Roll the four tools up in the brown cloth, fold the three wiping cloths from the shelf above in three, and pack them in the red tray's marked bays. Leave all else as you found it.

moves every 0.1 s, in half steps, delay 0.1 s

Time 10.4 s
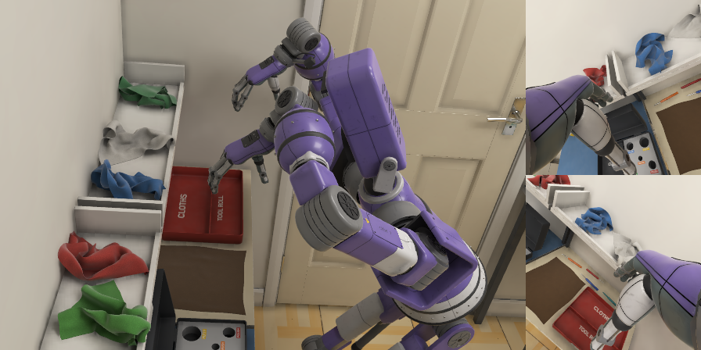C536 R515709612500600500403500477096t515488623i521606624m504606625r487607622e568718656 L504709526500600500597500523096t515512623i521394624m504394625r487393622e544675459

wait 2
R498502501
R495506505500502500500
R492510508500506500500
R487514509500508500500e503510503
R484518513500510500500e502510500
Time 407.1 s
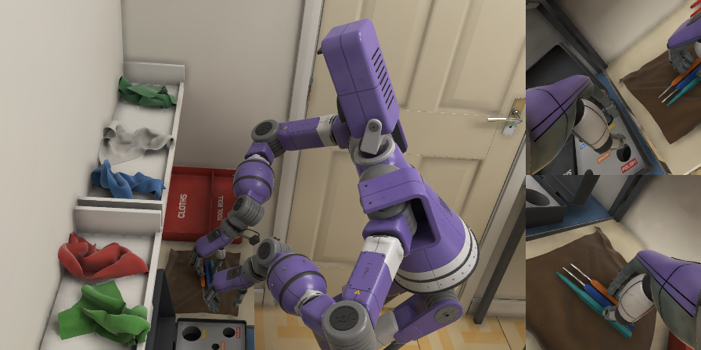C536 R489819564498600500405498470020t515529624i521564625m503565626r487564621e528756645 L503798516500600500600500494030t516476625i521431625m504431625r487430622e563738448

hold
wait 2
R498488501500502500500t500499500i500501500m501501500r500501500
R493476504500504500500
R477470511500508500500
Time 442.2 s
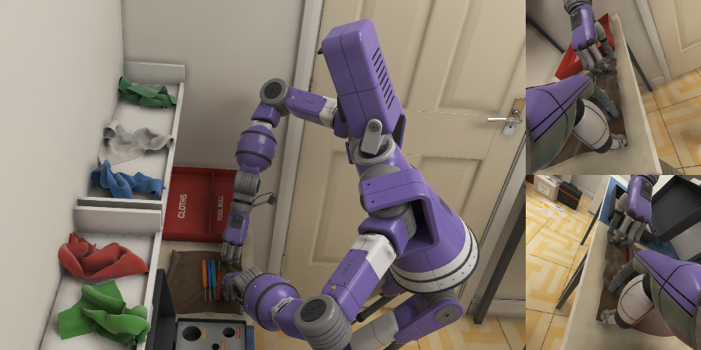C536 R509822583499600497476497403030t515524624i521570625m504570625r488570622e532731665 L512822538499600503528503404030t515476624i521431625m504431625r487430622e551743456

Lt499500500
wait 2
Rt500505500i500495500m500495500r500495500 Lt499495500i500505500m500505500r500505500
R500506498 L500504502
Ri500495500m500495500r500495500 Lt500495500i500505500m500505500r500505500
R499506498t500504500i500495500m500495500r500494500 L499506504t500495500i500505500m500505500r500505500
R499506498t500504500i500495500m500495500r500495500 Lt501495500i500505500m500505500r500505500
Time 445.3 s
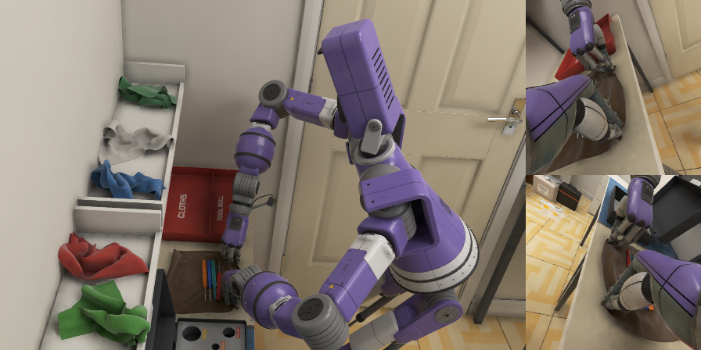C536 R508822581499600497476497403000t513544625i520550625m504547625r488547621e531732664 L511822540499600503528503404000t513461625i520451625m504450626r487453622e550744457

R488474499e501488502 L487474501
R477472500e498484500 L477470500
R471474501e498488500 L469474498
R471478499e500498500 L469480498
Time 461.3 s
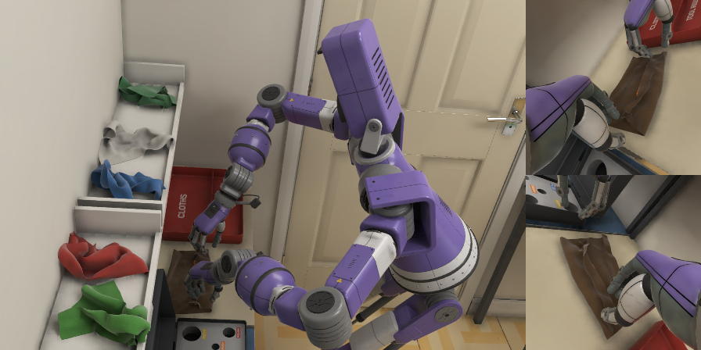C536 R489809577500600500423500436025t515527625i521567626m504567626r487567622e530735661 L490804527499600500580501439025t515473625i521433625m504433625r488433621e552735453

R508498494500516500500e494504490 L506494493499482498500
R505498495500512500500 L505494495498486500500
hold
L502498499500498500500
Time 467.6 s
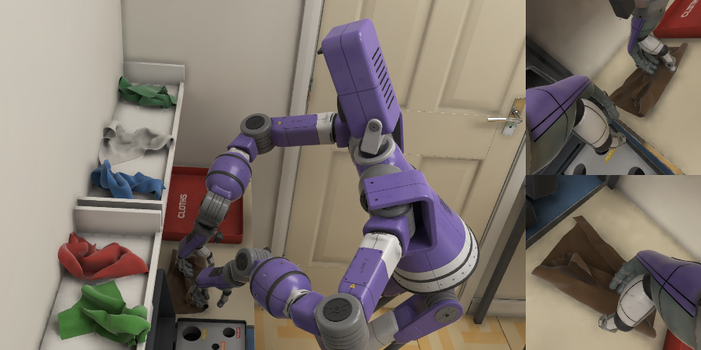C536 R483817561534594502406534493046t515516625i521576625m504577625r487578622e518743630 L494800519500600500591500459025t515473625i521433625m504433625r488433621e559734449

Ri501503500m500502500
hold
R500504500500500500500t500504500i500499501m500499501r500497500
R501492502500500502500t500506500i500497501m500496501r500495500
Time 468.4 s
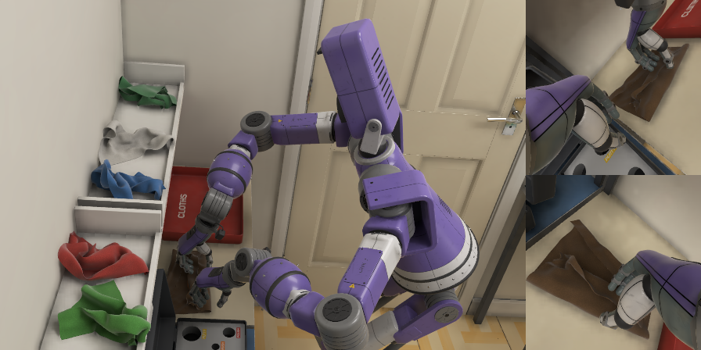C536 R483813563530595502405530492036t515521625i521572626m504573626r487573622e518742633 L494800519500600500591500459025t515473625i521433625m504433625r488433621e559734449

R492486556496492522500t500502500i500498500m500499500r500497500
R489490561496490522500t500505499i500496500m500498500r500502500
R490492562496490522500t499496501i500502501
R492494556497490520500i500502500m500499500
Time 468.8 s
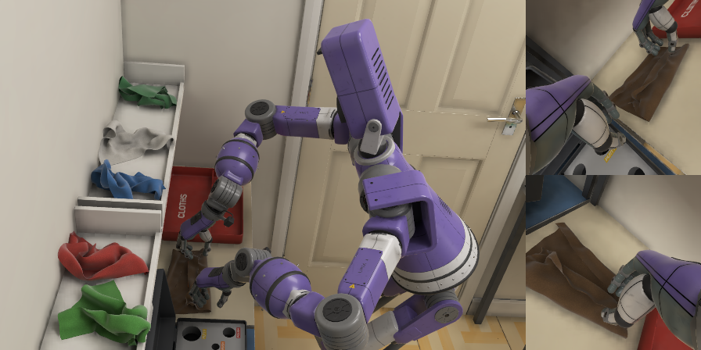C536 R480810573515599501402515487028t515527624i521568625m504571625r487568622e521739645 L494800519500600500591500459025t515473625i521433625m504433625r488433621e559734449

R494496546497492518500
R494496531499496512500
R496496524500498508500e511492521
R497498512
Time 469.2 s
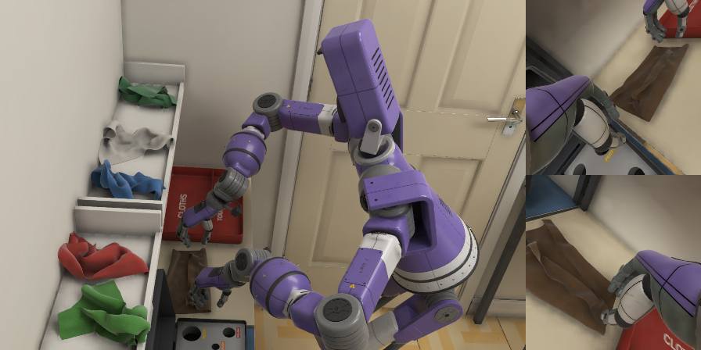C536 R478809583502600500402502481031t515524624i521570625m504570625r487571622e527739656 L494800519500600500591500459025t515473625i521433625m504433625r488433621e559734449

R499500506500498502500
hold
hold
R502502492500502500500t500497500i500502500m500503500r500502500
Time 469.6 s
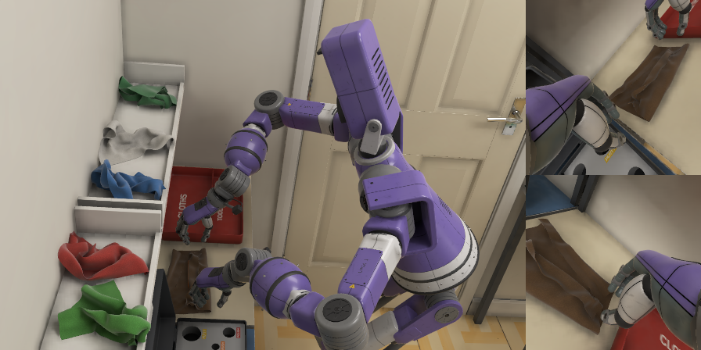C536 R478809584500600500402500480031t515524625i521570625m504570625r487571622e528738657 L494800519500600500591500459025t515473625i521433625m504433625r488433621e559734449

R502502486t500492500i500508500m500508500r500508500
R504504476500502500500t500486500i500513500m500513500r500512500
R504506470500502500500t500483500i500517500m500517500r500514500
R505508464500504500500t500485500i500514500m500514500r500514500
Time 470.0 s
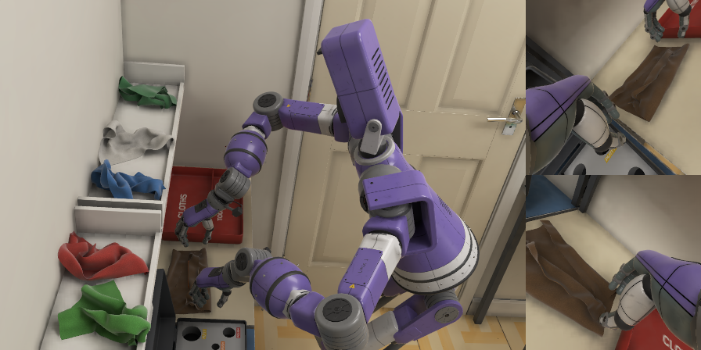C536 R478809582500600500402500481045t515517625i521577625m504577625r487578622e527739655 L494800519500600500591500459025t515473625i521433625m504433625r488433621e559734449

R506508460500504500500
R508508459500504500500
R508508459500504500500
R507508458500504500500e486508459
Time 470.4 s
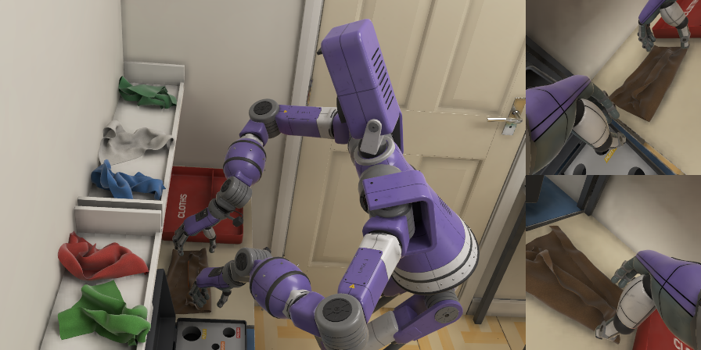C536 R480811574500600500401500484073t515503625i521591625m504591625r487591622e524742649 L494800519500600500591500459025t515473625i521433625m504433625r488433621e559734449

R507508458500506500500e486506459
R506510460
R509516463500504500500
R506522467500504502500
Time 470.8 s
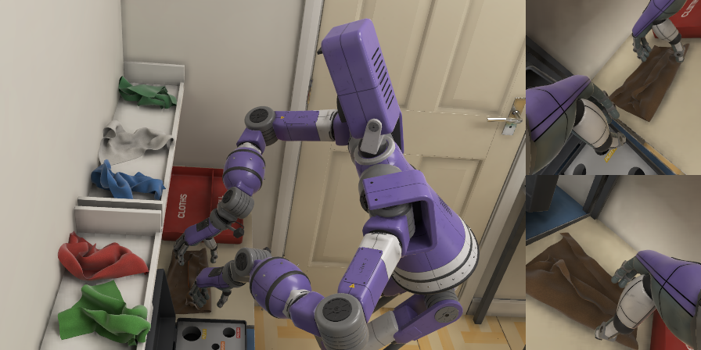C536 R481813566501600500401501487074t514502625i521591625m504591625r487591622e521744641 L494800519501600500591500459025t515473625i521433625m504433625r488433621e559734449

R505528472
R504532483
R502530492500500500500
R500524500
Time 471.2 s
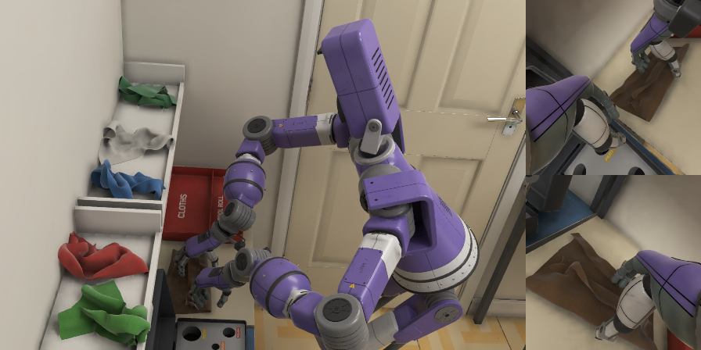C536 R482818560500600500401500489074t514502625i521591625m504591625r487591622e521748635 L494800519500600500591500459025t515473625i521433625m504433625r488433621e559734449

R500518500
hold
hold
hold
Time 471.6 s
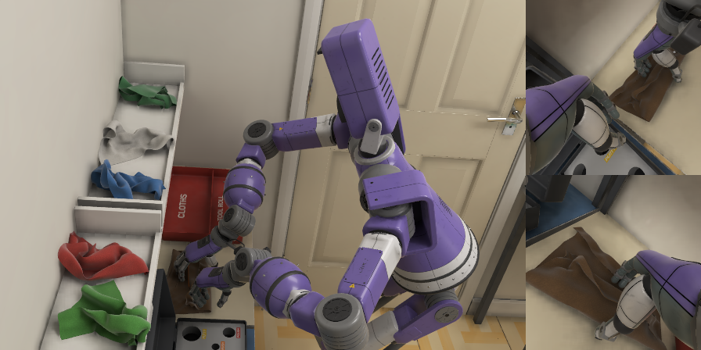C536 R482822560500600500401500489074t514502625i521591625m504591625r487591622e521751634 L494800519500600500591500459025t515473625i521433625m504433625r488433621e559734449

hold
hold
hold
hold
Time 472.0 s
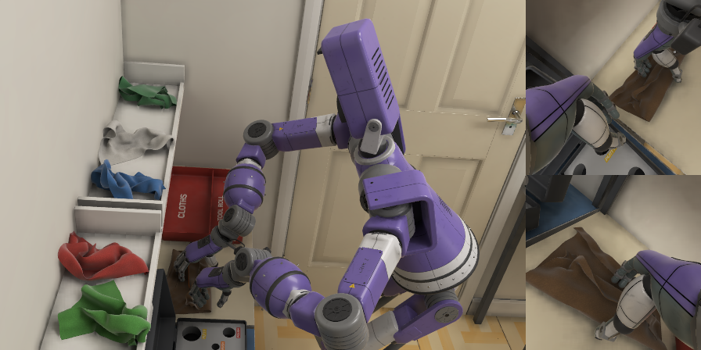C536 R482822560500600500401500489074t514502625i521591625m504591625r487591622e521751634 L494800519500600500591500459025t515473625i521433625m504433625r488433621e559734449

hold
hold
hold
hold
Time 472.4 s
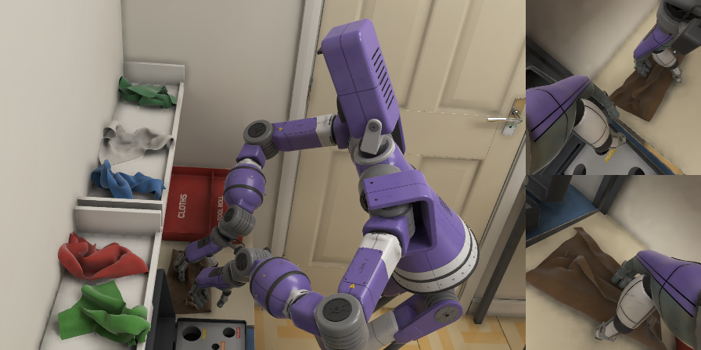C536 R482822560500600500401500489074t514502625i521591625m504591625r487591622e521751634 L494800519500600500591500459025t515473625i521433625m504433625r488433621e559734449

hold
hold
hold
hold
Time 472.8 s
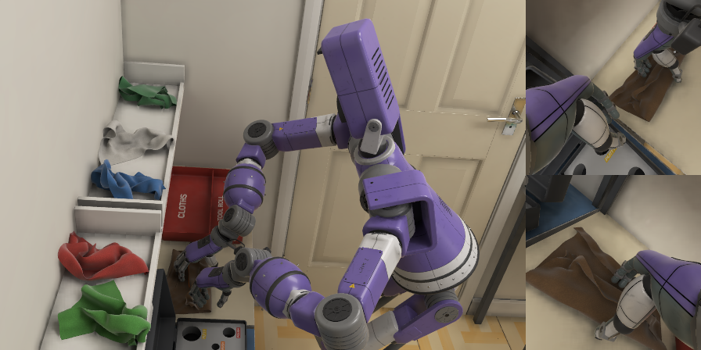C536 R482822560500600500401500489074t514502625i521591625m504591625r487591622e521751634 L494800519500600500591500459025t515473625i521433625m504433625r488433621e559734449

R502500500500502500500t501502500i500497500m500496500r500497500
R504500501t501508500i500491500m500491500r500492500
R504500499t500511500i500488500m500488500r500489500
R504502501t500511500i500488500m500488500r500489500
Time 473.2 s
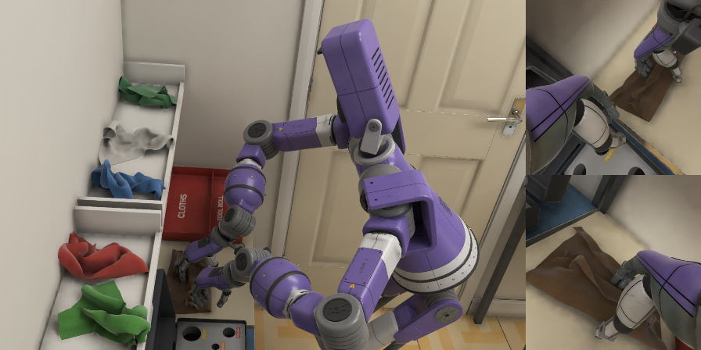C536 R483822560500600500401500490068t515504625i521588625m504587625r487588622e521751634 L494800519500600500591500459025t515473625i521433625m504433625r488433621e559734449

R506502500500502500500t500510500i500488500m500488500r500488500e499496498
Rt500510500i500495500m500495500r500490500
R504500499500502500500t500510500i500501500m500502500r500494500
R506502501t500505499i500496499m500498499r500498499
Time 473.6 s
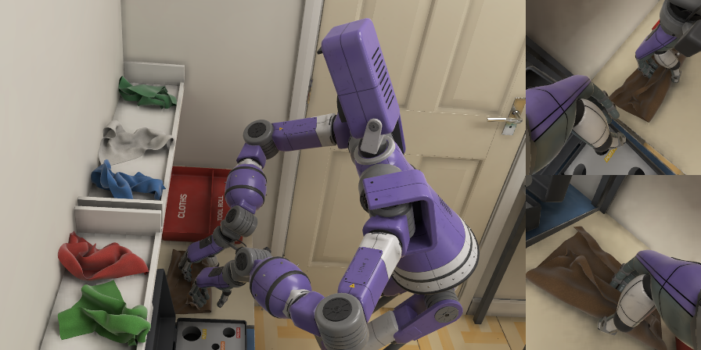C536 R483822560500600500400500491049t515512625i521576626m504576626r487574622e521750634 L494800519500600500591500459025t515473625i521433625m504433625r488433621e559734449

R506502501t500506499i500494499m500496499r500498499
R506502501500502500500t500506499i500492499m500494499
R506502500
R506502500
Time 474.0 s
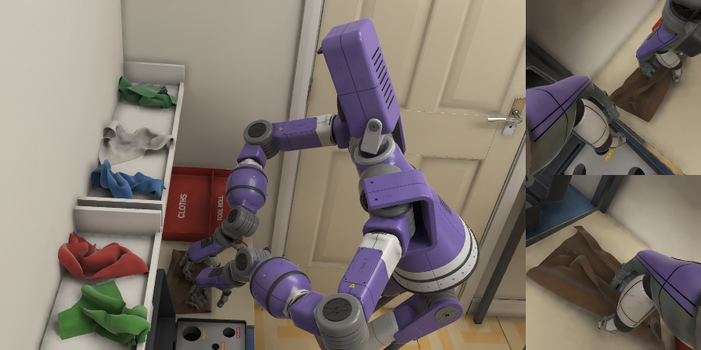C536 R484821560499600500400499492048t515513625i521576625m504576625r487573621e521751634 L494800519500600500591500459025t515473625i521433625m504433625r488433621e559734449

R506504500500502498500
R504500501t500505499i500496500m500497500
Rt500506499i500495500m500496500
Rt500507499i500494500m500496500r500499500
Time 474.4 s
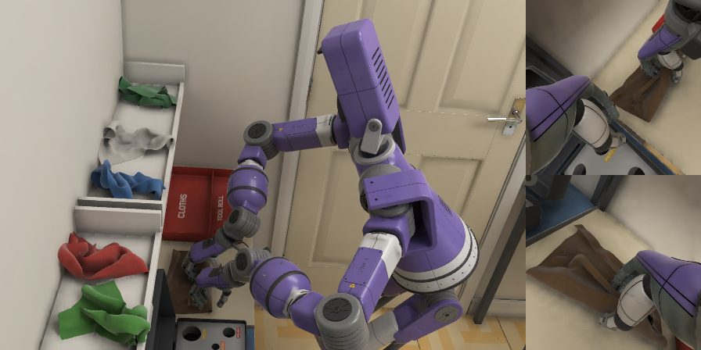C536 R485822560500600500400500493037t515519624i521571625m504572625r487572621e522751634 L494800519500600500591500459025t515473625i521433625m504433625r488433621e559734449

Rt500509499i500493499m500495500
Rt500507499
R502504500t500505499i500495499
Rt501506499
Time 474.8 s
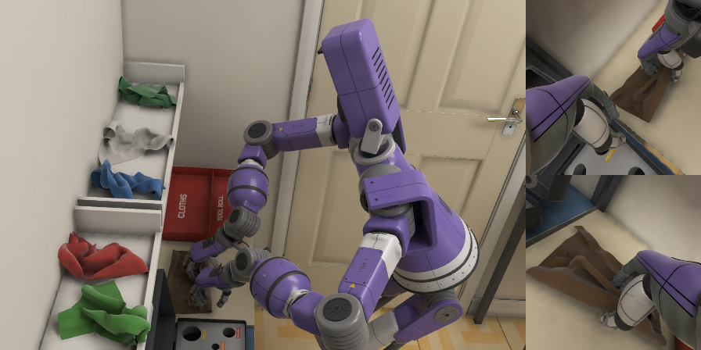C536 R485821560500600500400500493033t515521624i521569625m504570625r487571621e522751634 L494800519500600500591500459025t515473625i521433625m504433625r488433621e559734449

hold
hold
Rm500497499
hold
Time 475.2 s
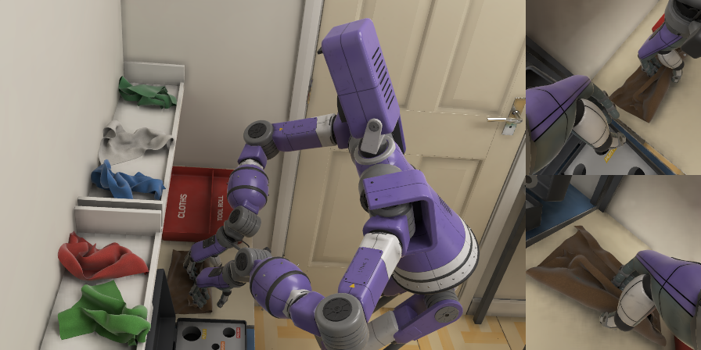C536 R486821560500600500400500493034t515520624i521569625m504569625r487571621e522751634 L494800519500600500591500459025t515473625i521433625m504433625r488433621e559734449

hold
hold
hold
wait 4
R498504500t500505500i500497500m500498500r500501500
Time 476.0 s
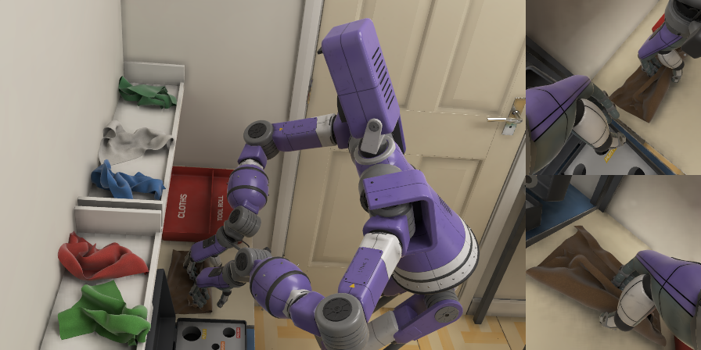C536 R486821560500600500400500493034t515520624i521569625m504569625r487571621e522751634 L494800519500600500591500459025t515473625i521433625m504433625r488433621e559734449

Rt500500501i500503500m500504500r500505500
R496504499t500494500i500510500m500510500r500509500
R494504500t500493500i500512500m500511500r500510500
R492502500t500492500i500510500m500509500
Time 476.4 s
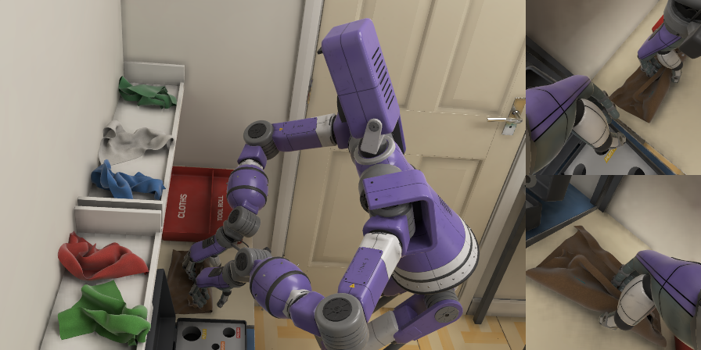C536 R485822560500600500400500493039t515519625i521572625m504573625r487575621e522751634 L494800519500600500591500459025t515473625i521433625m504433625r488433621e559734449

R494500500t500496500
R496498499t500499500i500501500
R496498501
hold
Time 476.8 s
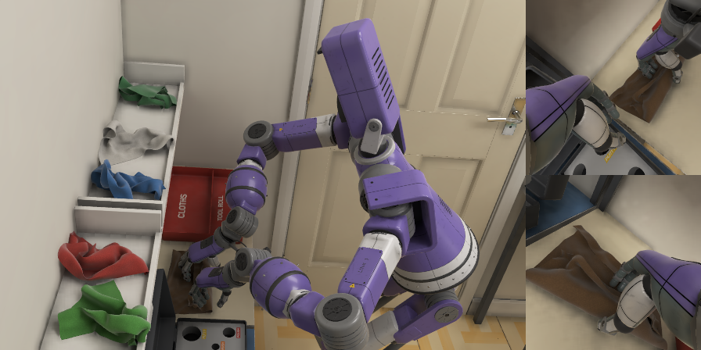C536 R484822560500600500400500493055t515512624i521582625m504582625r487582621e521751633 L494800519500600500591500459025t515473625i521433625m504433625r488433621e559734449

hold
hold
hold
R498488500498498500500t500502500i500499500m500499500r500499500
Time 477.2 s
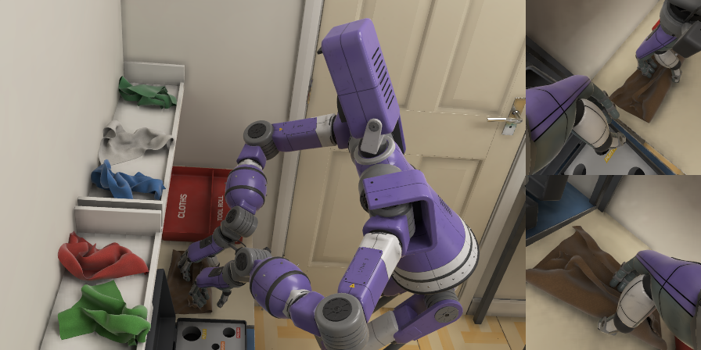C536 R484822560500600500400500493054t515512624i521581625m504582625r487582621e521751633 L494800519500600500591500459025t515473625i521433625m504433625r488433621e559734449

R498472501t500507500i500493500m500493500r500493500
R494454507500496500500t500505500m500489500r500489500
R492446515500494500500t500505500m500495500r500495500e492462523
R484456537500490500500t500504500i500495500m500495500r500495500e501460546
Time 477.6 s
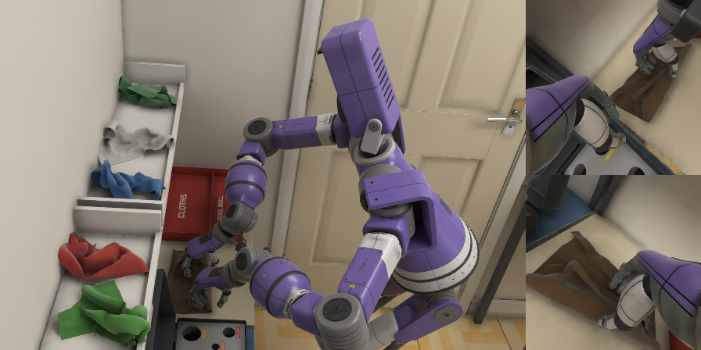C536 R483817561500600499400500491044t515517625i521576625m504576625r487576621e521748635 L494800519500600500591500459025t515473625i521433625m504433625r488433621e559734449

R479476559500486500500t500504500m500498500e511468563
R477488573500484500500t500504500e521474571
R477490573500482500500t500504499i500497499e524474568
R479488565500484500500t500502500i500499500
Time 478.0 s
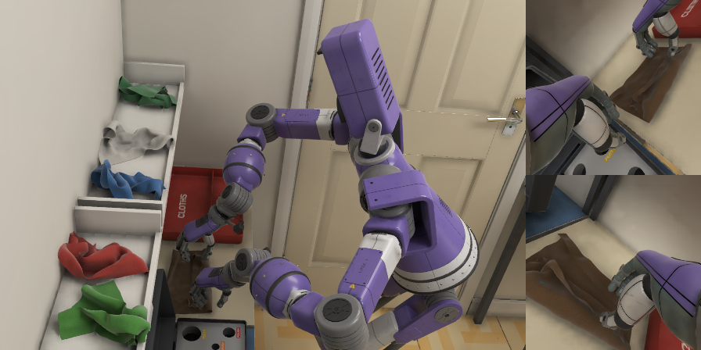C536 R480811571500600500402500483035t515521625i521571625m504571625r487571621e523742646 L494800519501600500591500459025t515473625i521433625m504433625r488433621e559735449

R485492552500488500500
R488494540500490500500i500501500
R491496529i500501500
R494498515500496500500
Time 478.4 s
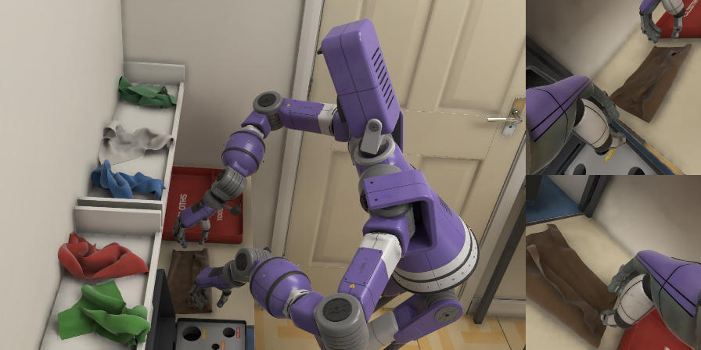C536 R476808582500600500404500473033t515523624i521570625m504571625r487571621e527738656 L494800519500600500591500459025t515473625i521433625m504433625r488433621e559734449

hold
hold
hold
L496502507500496500500t500503500i500497500m500497500r500497500
L492504515500490500500
